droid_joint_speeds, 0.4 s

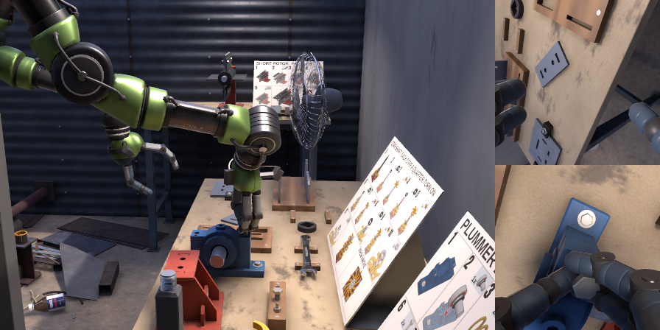R joints -18 22 54 38 -87 73, 519 -7 905, 0 -2 -100, 50 -87 2, 0, tips 0 -6 142, 12 -1 143, -12 0 144. L joints 3 -42 116 1 -68 10, 282 245 938, 70 14 -70, -68 -19 -71, 80, tips 0 50 145, 12 -48 146, -12 -48 146. Torso joints 839. Base. Camera 599 -1114 1350, -6 96 -27, 100 7 0

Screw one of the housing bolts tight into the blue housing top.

[-0.14, -0.39, 0.53, -0.49, 1.18, 1.98, 1.00, 0.000, 0.000, 0.000, 0.000, 0.000, 0.000, 0.000, 0.000, 0.000, 0.00, 0.00, 0.00, 0.00, 0.00, 0.00, 0.36, 0.000, 0.000, 0.000, 0.000, 0.000, 0.000, 0.000, 0.000, 0.000, 0.000, 0.000, 0.000, 0.000]
